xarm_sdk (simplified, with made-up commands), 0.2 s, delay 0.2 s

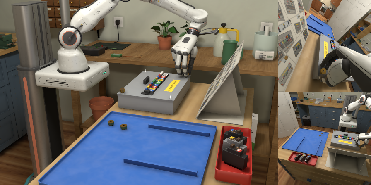R 631 166 94, 0 0 -100, -35 -94 0, 26, tips 20 41 177, 34 89 178, 9 89 178, -14 59 80, -31 59 73. Base. Camera 950 -1406 599, -32 87 -36, 94 34 -2
arm.set_servo_cartesian([630.7, 165.6, 93.8, 179.8, 0.2, -20.7])
arm.set_gripper_position(161)
arm.move_thumb(20.4, 41.4, 176.8)
arm.move_index(34.0, 88.5, 177.8)
arm.move_middle(8.6, 88.6, 177.6)
arm.move_ring(-13.8, 59.1, 80.2)
arm.move_little(-31.3, 58.9, 72.5)
base.move(0.0, 0.0, 0.0)

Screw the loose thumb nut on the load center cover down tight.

arm.set_servo_cartesian([630.6, 165.7, 94.9, 179.7, 0.3, 24.5])
arm.set_gripper_position(188)
arm.move_thumb(21.4, 41.2, 176.8)
arm.move_index(34.0, 91.3, 177.8)
arm.move_middle(8.6, 92.6, 177.7)
arm.move_ring(-13.7, 57.5, 89.5)
arm.move_little(-29.9, 54.7, 82.3)
